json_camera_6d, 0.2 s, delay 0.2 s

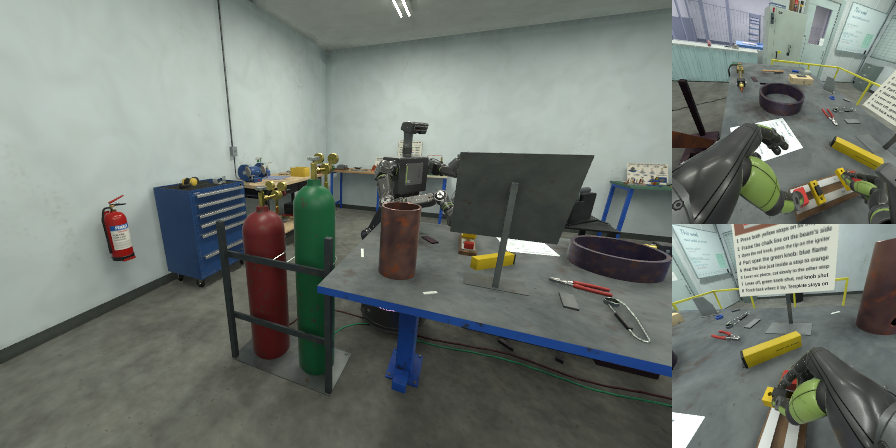R 635 32 1331, 62 78 -9, -41 23 -88, 1, tips 16 34 124, 16 57 125, 7 45 63, -10 43 56, -22 42 51. L 727 -168 1487, -29 86 -41, -92 -13 38, 63, tips 15 -8 124, 24 -85 126, 6 -86 125, -10 -40 66, -22 -39 60. Base. Camera 1402, 1 -96 -29
{"right": {"position": [0.635, 0.032, 1.331], "rotation": [0.666, -0.585, -0.463, -0.415, 0.226, -0.882], "gripper": 0.001, "thumb": [0.016, 0.034, 0.124], "index": [0.016, 0.057, 0.125], "middle": [0.007, 0.045, 0.063], "ring": [-0.010, 0.043, 0.056], "little": [-0.022, 0.042, 0.051]}, "left": {"position": [0.727, -0.168, 1.487], "rotation": [-0.276, -0.489, -0.828, -0.915, -0.130, 0.382], "gripper": 0.063, "thumb": [0.015, -0.008, 0.124], "index": [0.024, -0.085, 0.126], "middle": [0.006, -0.086, 0.125], "ring": [-0.010, -0.040, 0.066], "little": [-0.022, -0.039, 0.060]}, "base": [0.000, 0.000, 0.000]}

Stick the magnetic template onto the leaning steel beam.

{"right": {"position": [0.635, 0.050, 1.336], "rotation": [0.677, -0.584, -0.448, -0.403, 0.216, -0.889], "gripper": 0.000, "thumb": [0.018, 0.065, 0.110], "index": [0.024, 0.021, 0.103], "middle": [0.006, 0.044, 0.063], "ring": [-0.011, 0.043, 0.055], "little": [-0.022, 0.042, 0.051]}, "left": {"position": [0.727, -0.168, 1.487], "rotation": [-0.276, -0.488, -0.828, -0.915, -0.130, 0.382], "gripper": 0.063, "thumb": [0.015, -0.008, 0.124], "index": [0.024, -0.086, 0.126], "middle": [0.006, -0.086, 0.125], "ring": [-0.010, -0.039, 0.065], "little": [-0.021, -0.039, 0.059]}, "base": [0.000, 0.000, 0.000]}
